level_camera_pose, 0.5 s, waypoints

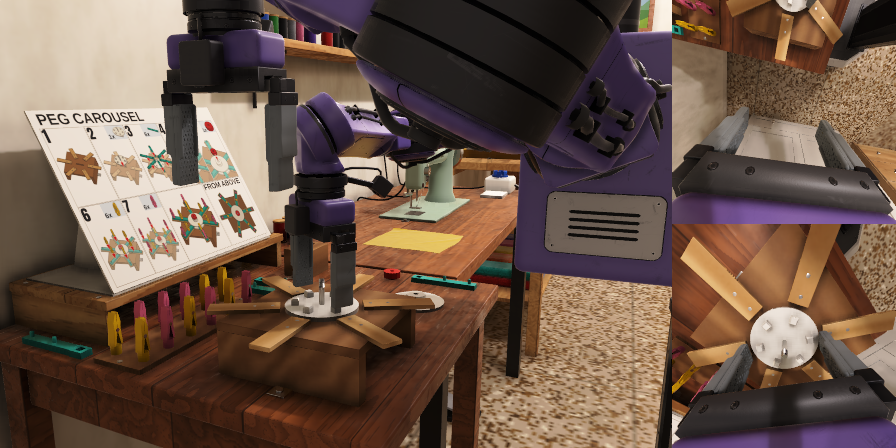R -21 243 746, 0 100 0, 52 0 -85, 94. L -97 65 531, 0 100 0, 91 0 -41, 94. Base. Camera 346, 0 21 98, 100 1 0
R495561436500600500552500415094 L476516383500600500591500459094 B500500500

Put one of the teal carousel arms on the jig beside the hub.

R494542448497600497541498409054 L476517368501600500597499475094
